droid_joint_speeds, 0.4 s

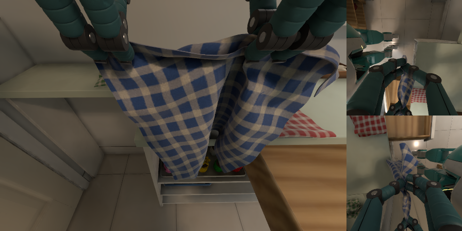R joints 87 48 -59 123 100 -98 -86, 314 -81 1012, -9 0 -100, -100 0 9, 0, tips 0 -5 143, 12 6 145, -12 7 145. L joints 123 48 -102 119 -62 65 84, 314 53 1011, -10 1 -99, 99 0 -10, 0, tips 0 5 143, 12 -4 145, -12 -5 145. Torso joints 484. Base. Head 0 44. Camera 190 0 1044, 72 0 -69, 0 -100 0

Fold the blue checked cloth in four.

[-0.09, -0.02, -0.10, 0.00, -0.25, 0.07, -0.05, 1.00, 0.000, 0.000, 0.000, 0.000, 0.000, 0.000, 0.000, 0.000, 0.000, -0.07, -0.07, -0.09, -0.01, -0.22, -0.12, 0.08, 1.00, 0.000, 0.000, 0.000, 0.000, 0.000, 0.000, 0.000, 0.000, 0.000, 0.000, 0.000, 0.000, 0.000, 0.00, 0.00]
